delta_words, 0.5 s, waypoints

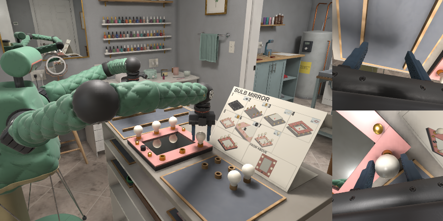R 147 484 949, 0 100 0, 100 0 -7, 53. L -187 420 1298, 0 100 0, 53 0 -85, 78. Base. Camera 552, -1 35 94, 100 2 0

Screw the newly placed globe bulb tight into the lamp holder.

R down 1 ccw 65 L right 0 B500500500
